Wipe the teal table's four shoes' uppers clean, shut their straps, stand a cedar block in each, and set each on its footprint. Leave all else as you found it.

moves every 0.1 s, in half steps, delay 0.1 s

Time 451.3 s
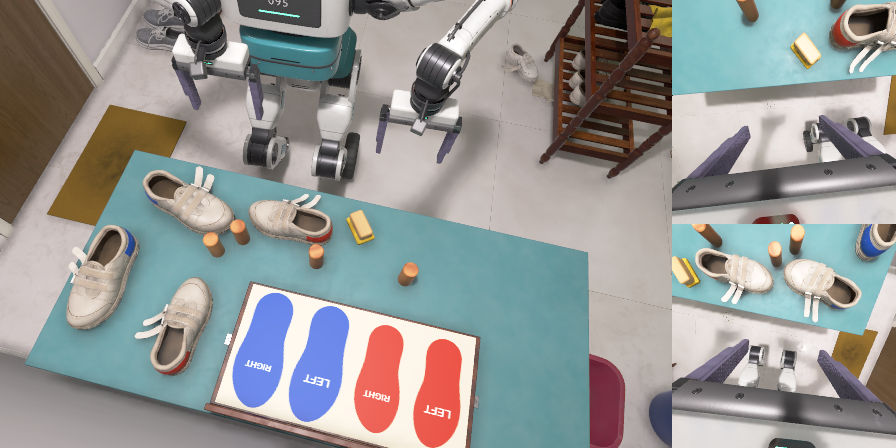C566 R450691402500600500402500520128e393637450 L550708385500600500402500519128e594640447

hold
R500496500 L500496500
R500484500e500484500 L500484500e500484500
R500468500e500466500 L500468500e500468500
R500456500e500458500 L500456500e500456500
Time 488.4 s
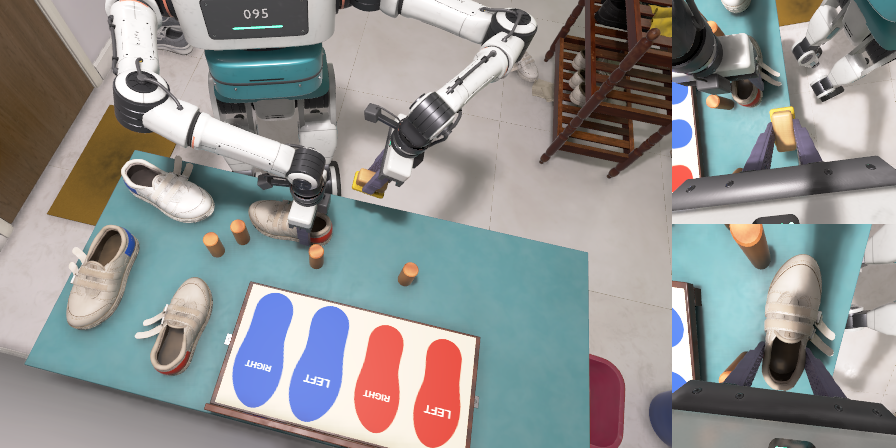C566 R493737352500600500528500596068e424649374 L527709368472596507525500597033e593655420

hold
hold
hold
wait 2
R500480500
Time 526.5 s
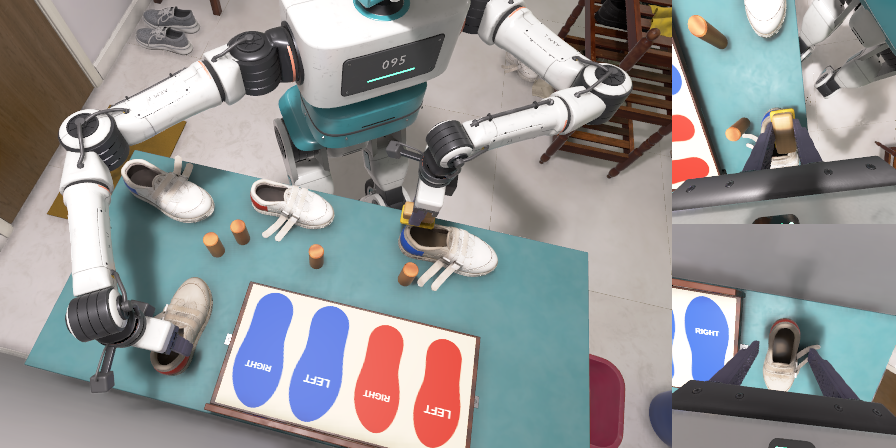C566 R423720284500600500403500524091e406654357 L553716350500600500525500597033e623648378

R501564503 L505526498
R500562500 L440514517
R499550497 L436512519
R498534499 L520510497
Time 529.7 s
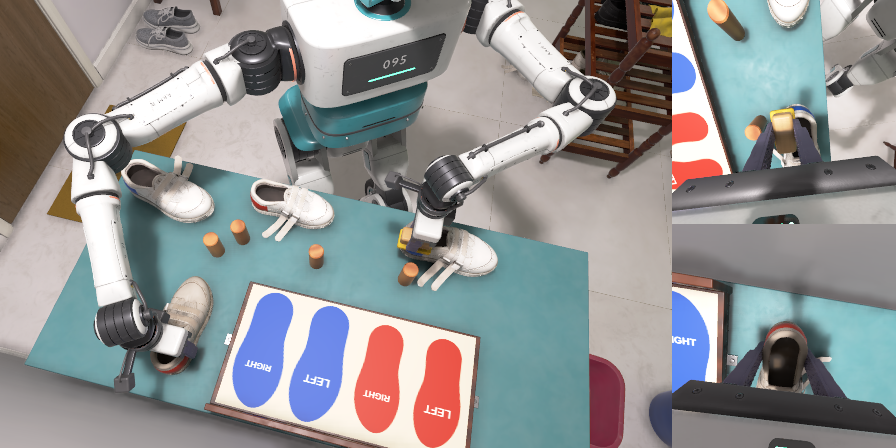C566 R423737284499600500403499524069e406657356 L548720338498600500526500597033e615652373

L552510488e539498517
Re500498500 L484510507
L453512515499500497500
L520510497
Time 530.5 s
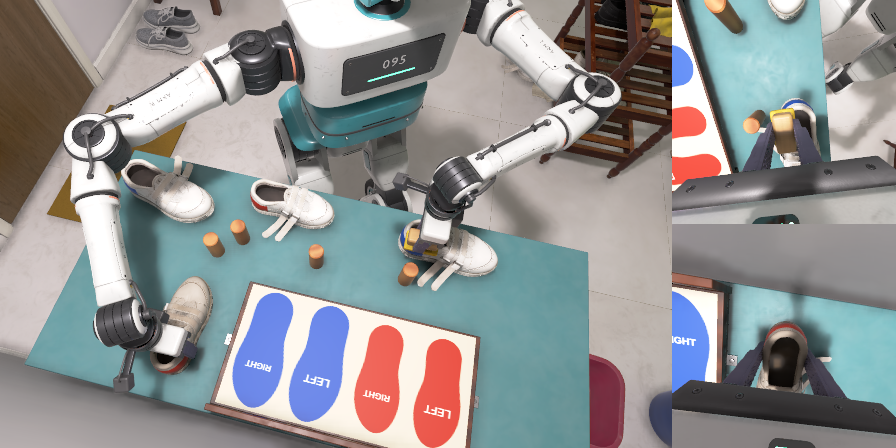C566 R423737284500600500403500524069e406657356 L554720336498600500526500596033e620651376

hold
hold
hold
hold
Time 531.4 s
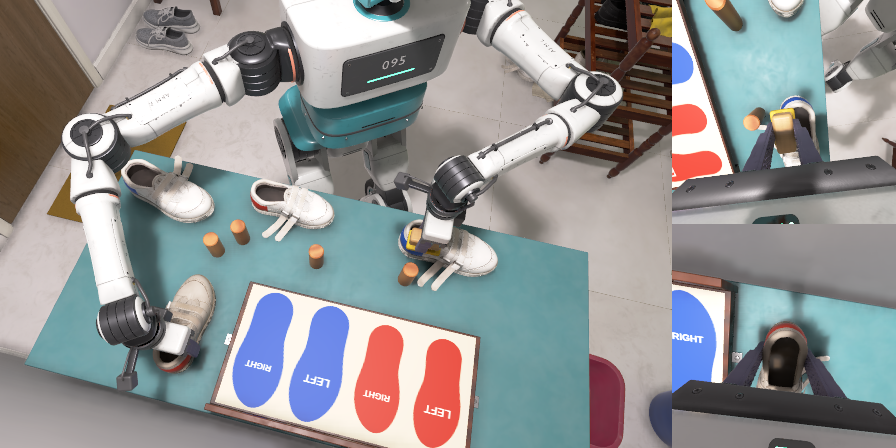C566 R426734285500600500403500524069e405656357 L555717336500600500526500596033e619650376

R531490515 L457444492497472510500e482472495
R510496506 L433492488494456515500e476494489
L440522489495460513500e481510489
L460528494497474510500
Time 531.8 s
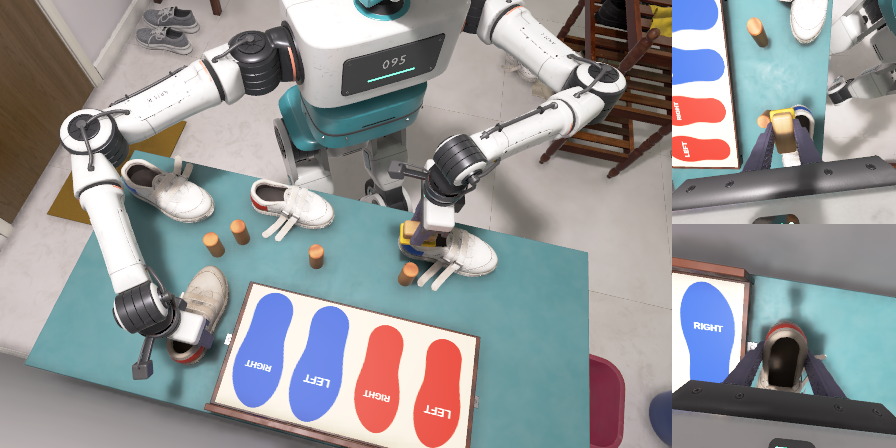C566 R432730288500600500403500525069e405656358 L547706335494600497507504600033e616644374

L481518496499488506500
L496506500
L500500500499500502500
hold
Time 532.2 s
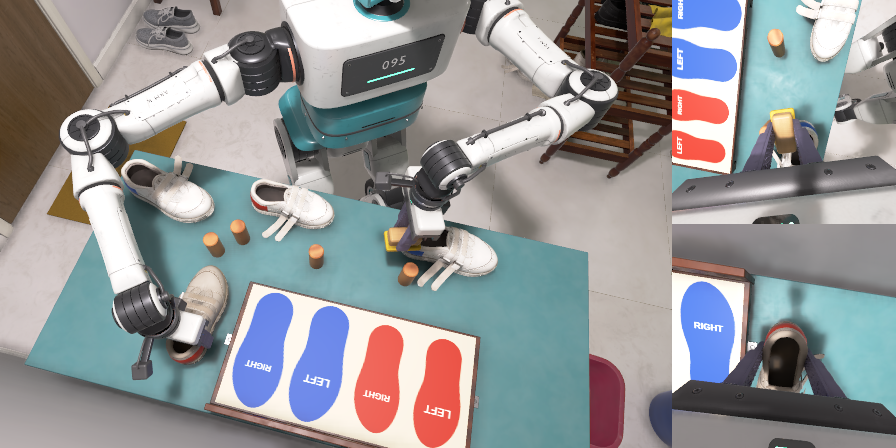C566 R432730288500600500403500525069e404656358 L541709334490599494495505600033e614646373

hold
hold
hold
hold
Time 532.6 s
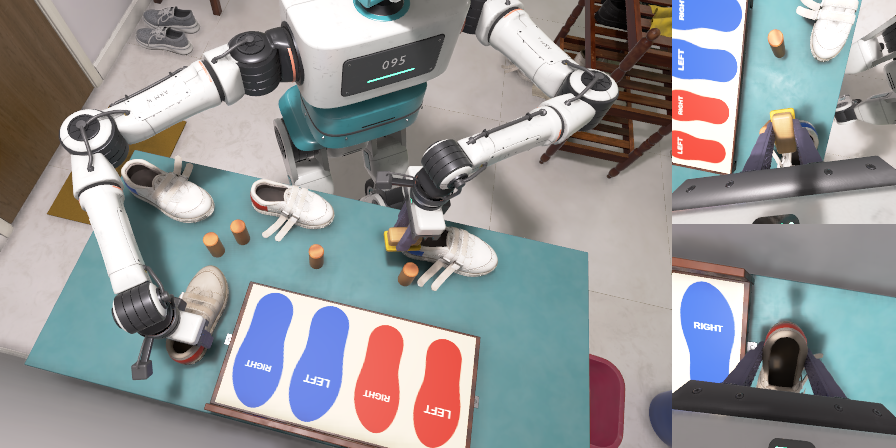C566 R432730288500600500403500525069e404656358 L541709334490599494495505600033e614647373

hold
hold
R502502501
R502514501
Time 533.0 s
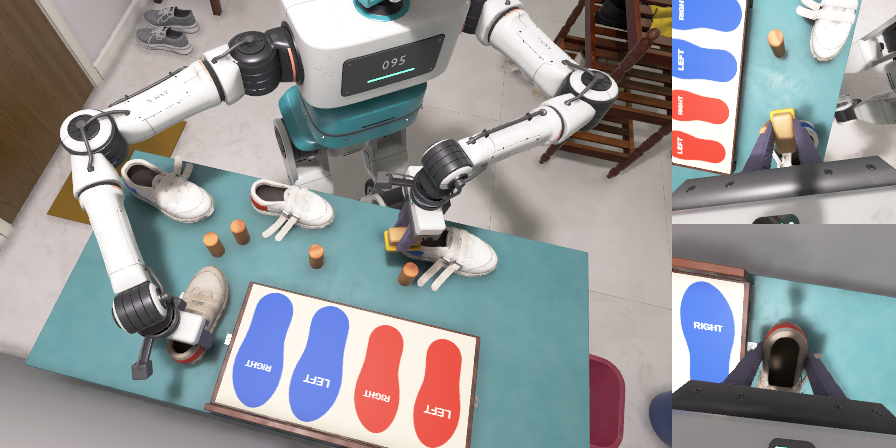C566 R432730288500600500403500525069e404656358 L541709334490599494495505600033e614647373

R500528500
R500530500
R499526502500500500522
R500514500
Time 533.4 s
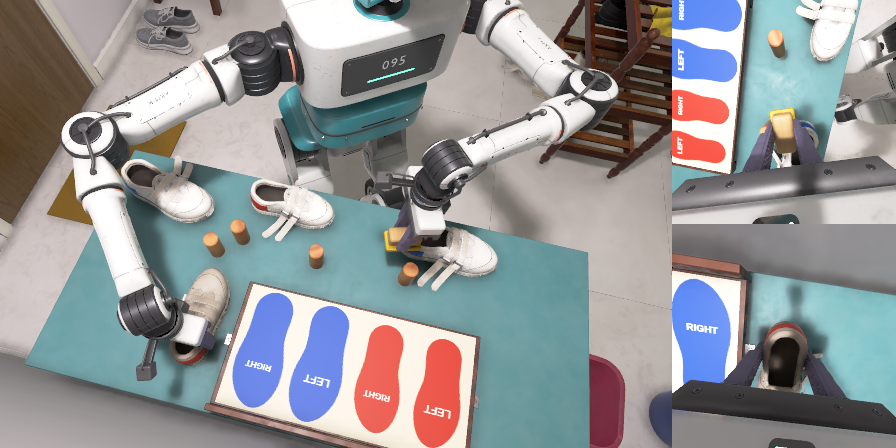C566 R432735288500600500403500525069e405657358 L541709334490599494495505600033e614647373

hold
hold
hold
hold
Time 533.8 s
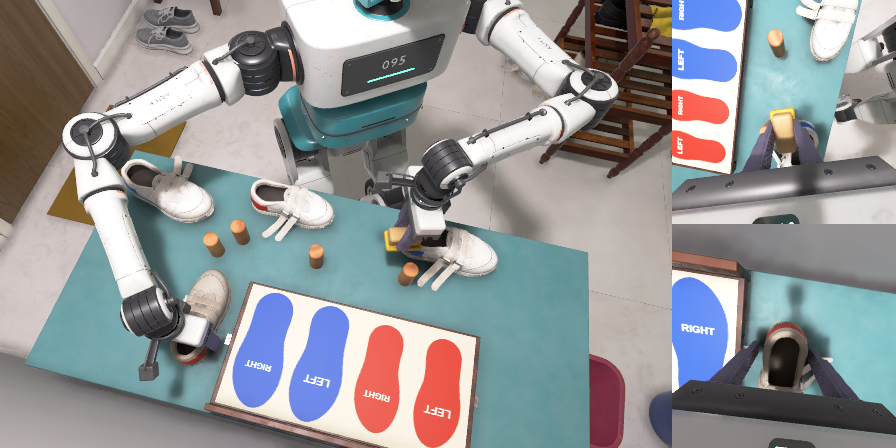C566 R432737288500600500403500525091e405657357 L541709334490599494495505600033e614647373

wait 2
R500480500
R500456500
R499424502500502500500
R499400502502508501500
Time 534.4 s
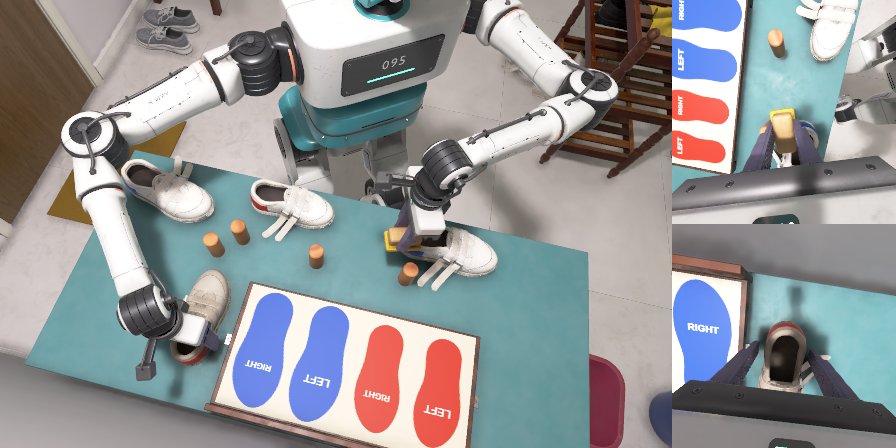C566 R432733288500600500403501525091e405656358 L541709334490599494495505600033e614647373

R500394500502534501500
R500408500500562500500
R500446500500584500500
R500484500502596501500
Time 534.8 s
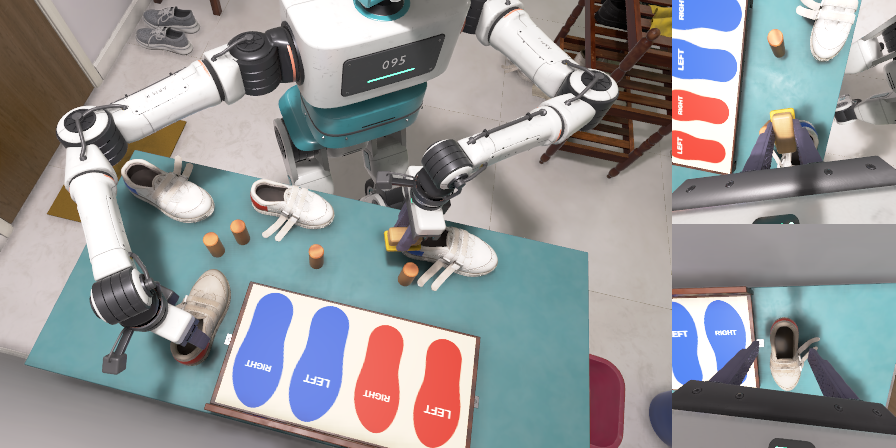C566 R432711288500600500412500548091e405653358 L541709334490599494495505600033e614647373

R500506500502602501500
R500512500500604500500e499496502
R500514500498606499500e501494503
R502514501500606500500
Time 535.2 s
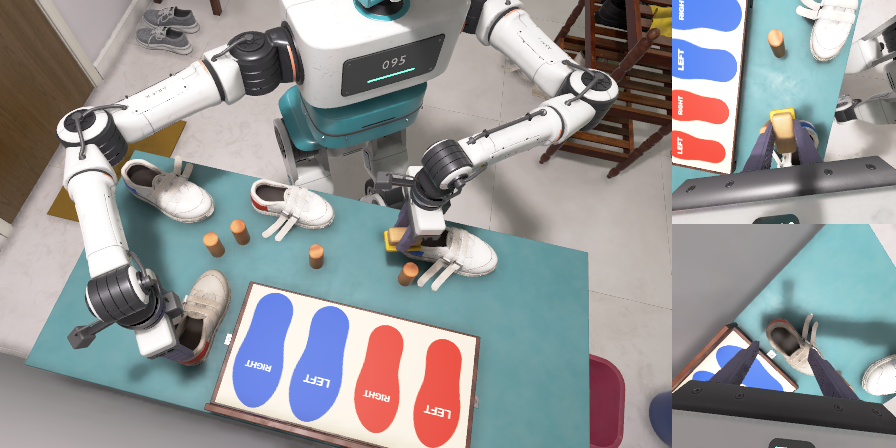C566 R432710288500600500460500591091e405653357 L541709334490599494495505600033e614646373

R500512500500604500500
R500512500500604500500
R500514500498604499500
R500514500498604499500
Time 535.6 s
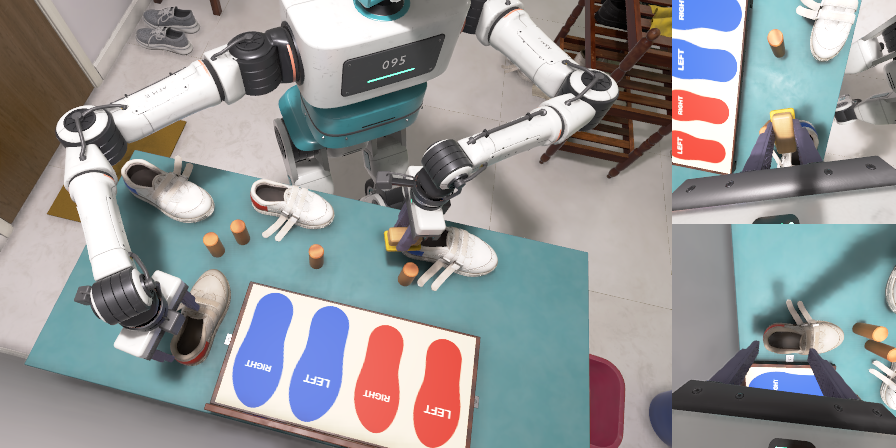C566 R432713288500600500545500589091e405653358 L541709334490599494495505600033e614647373

R500512500500604500500
R500512500500604500500
R500512500500602500500
R500512500500594500500
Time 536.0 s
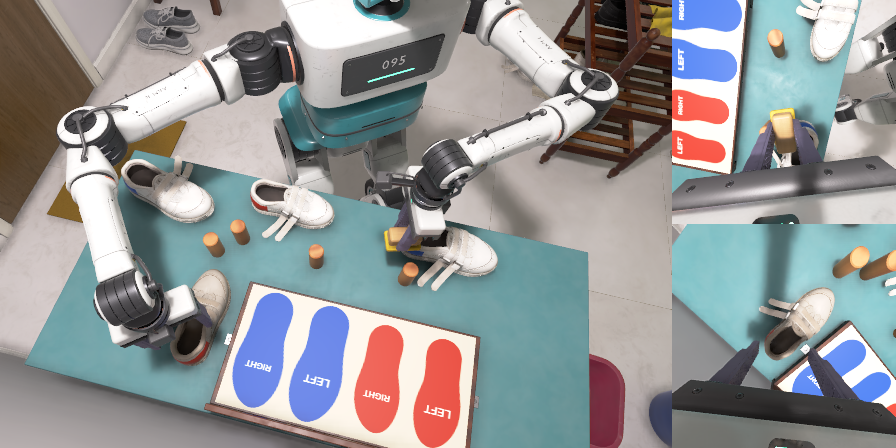C566 R432716288500600500595500531091e405654358 L541709334490599494495505600033e614647373

R500508500500570500500
R500506500500546500500
R500502500500522500500
R500500500500506500500
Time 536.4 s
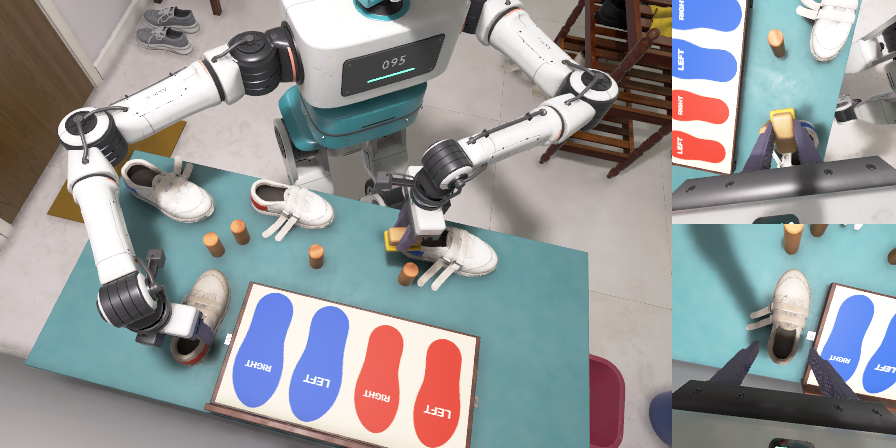C566 R432718288500600500597500478091e405655358 L541709334490599494495505600033e614647373

hold
hold
R500514500
R499530502
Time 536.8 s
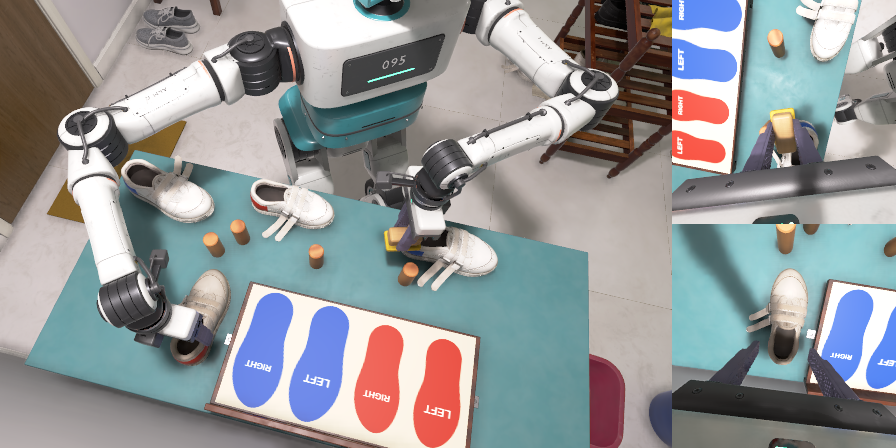C566 R432718288500600500597500475091e405655358 L541709334490599494495505600033e614647373

R499548502e498500503 Le500502500
R497562501
R500562500
R500556500
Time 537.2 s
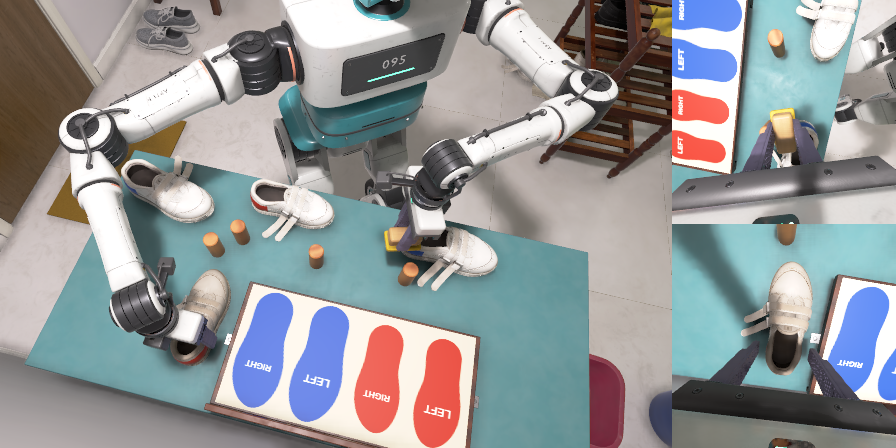C566 R432729289500600500597500475091e404655358 L541709334490599494495506600033e614647373

R500538500
R500524500
hold
R500502500
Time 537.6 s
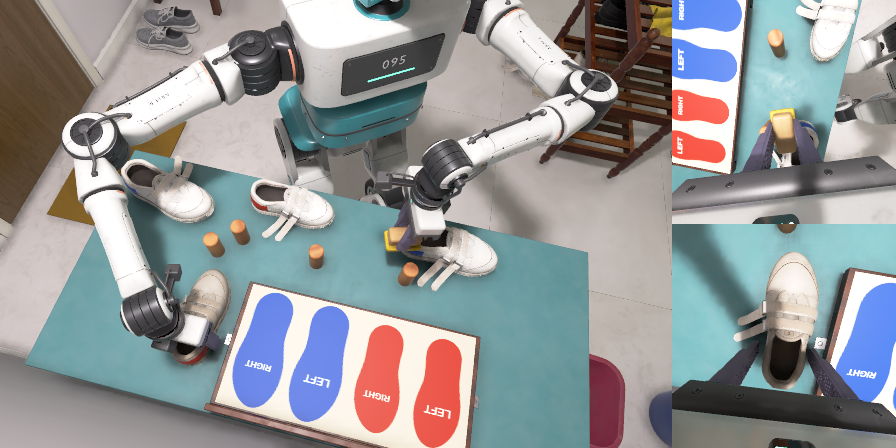C566 R432737289500600500597500475091e405657357 L541709334490599494495505600033e614647373

R500500500500502500460
R500500500500502500460
R500500500500500500460
hold
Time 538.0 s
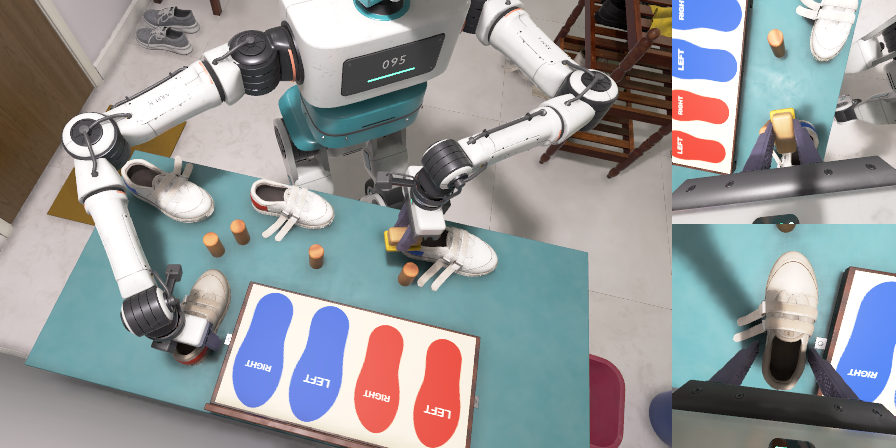C566 R432737289500600500597500474091e405657357 L541709334490599494495505600033e614647373

R500500500500500500460
R500500500500500500460
R500500500500500500490
R500500500500500500490
R500500500500500500490
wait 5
R500480500 L500482500
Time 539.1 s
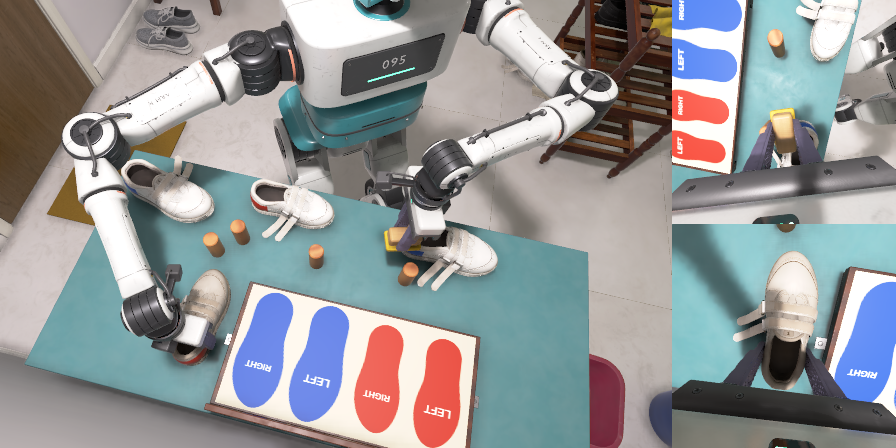C566 R432737289500600500597500474069e405657357 L541709334490599494495505600033e614647373

R500456500 L500458500
R500422500 L498424499500498500500
R505398503500502500500 L494402499500494500500e485444506
R528394511500510500500 L472396496499482506500
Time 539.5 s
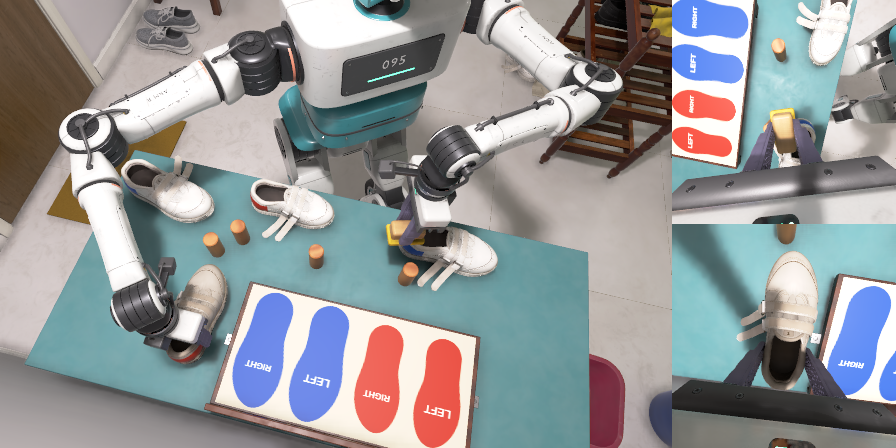C566 R432725288500600500597500474069e404656358 L541698333489599494493505600033e614643374

R555406521501520498500 L448406491498468512500
R579420531503528499500e513480485 L424434485498454520500
R596434538502536501500e517478478 L414464482498446524500
R609452543502540501500e524480470 L428486485500456521500
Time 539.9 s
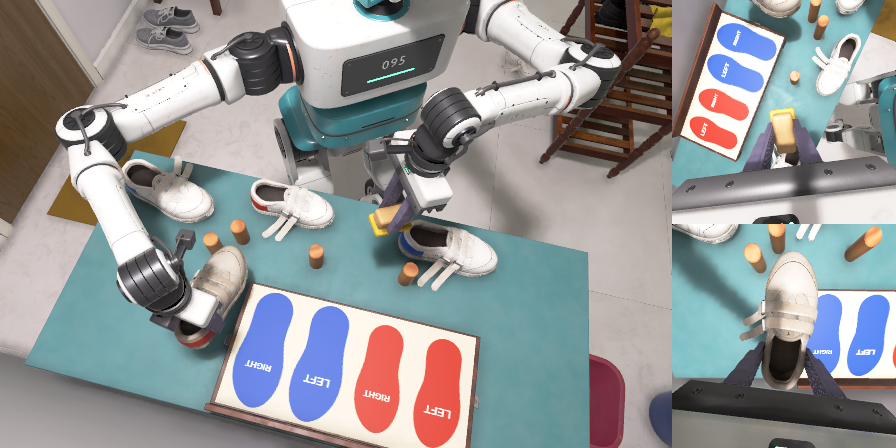C566 R445706294500600499591500458069e405652357 L528680331481598489466504594033e606633373

R618472548501542498500 L453496490501472514500
R621488550501544498500 L478502494500486509500
R621498550503544499500 L494502499
R619500546503542499500 L500500500
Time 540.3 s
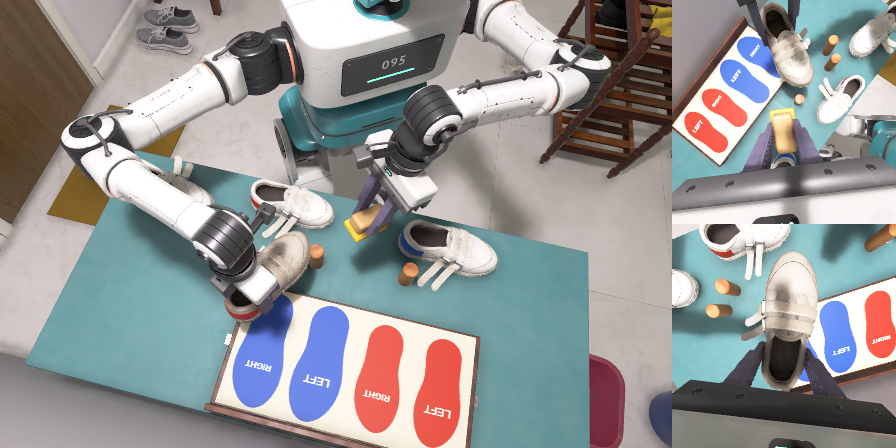C566 R470700304499600499573500431069e411649350 L519679329475596485449500586033e602632372

R611500544502540497500e553484454
R584500534502530497500e541482468
R552500522501520498500
R525500509501510498500
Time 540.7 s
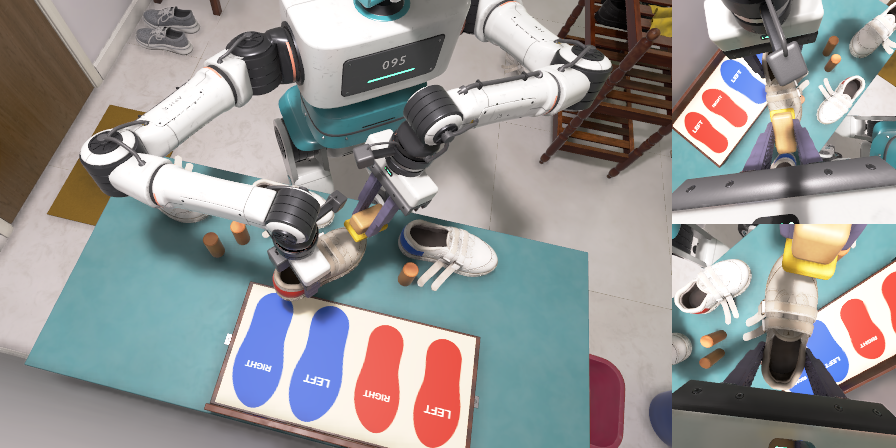C566 R491700312499600499553500415069e422645341 L519679329475596485449500586033e602632372

hold
R502500501
R500498500501500498500
B500500501
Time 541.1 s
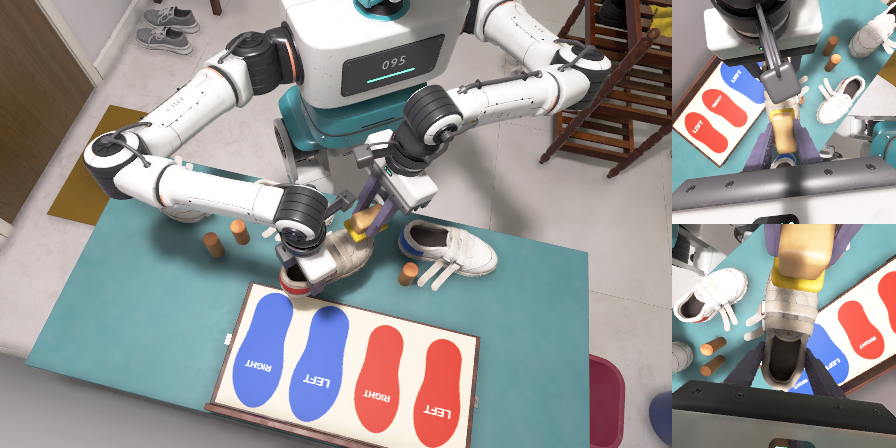C566 R493701313500600500551500414069e423645339 L519679329475596485449500586033e602632372

B499500506
B496500516
B493500528
R503498502 L502498501 B490500539
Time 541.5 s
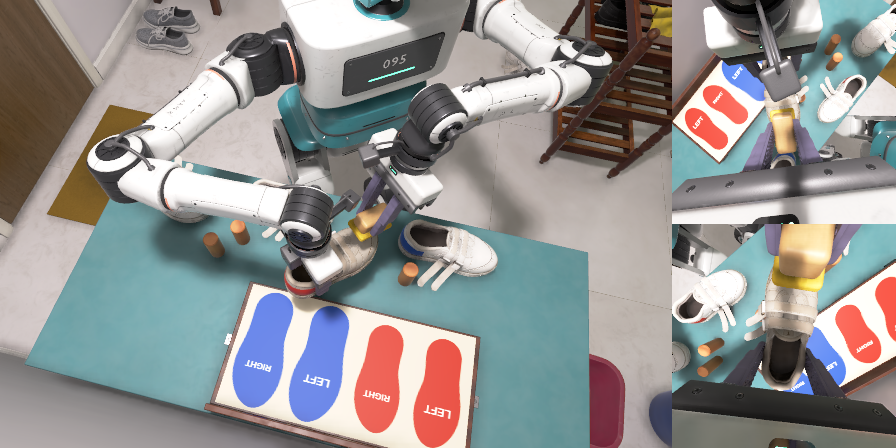C566 R496701313500600500553500415069e425645338 L522679330475596484446500584033e603632374

B488499549
L502500501 B486499558
L502500501 B484499565
R502498501 B482499571
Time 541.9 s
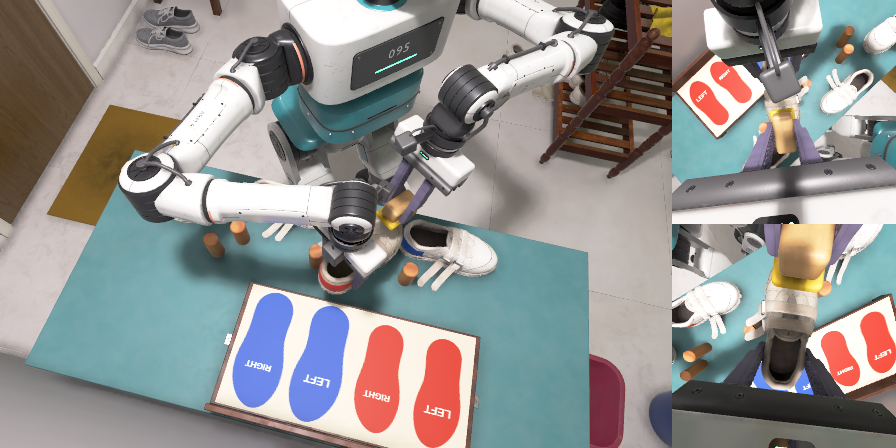C566 R513701315500600500566500425069e438645330 L536679337478596480434500575033e609632391

R502498501 B481499575
B481499578
B481499578
B481498576
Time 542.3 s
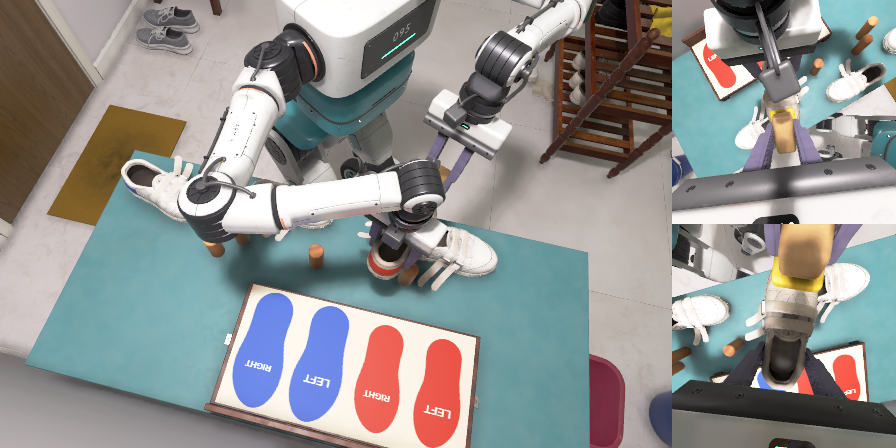C566 R537701324500600500581500442069e460645321 L555679350483596476418500558033e613632419

B482498573
B484499569
B485499562
B487499554
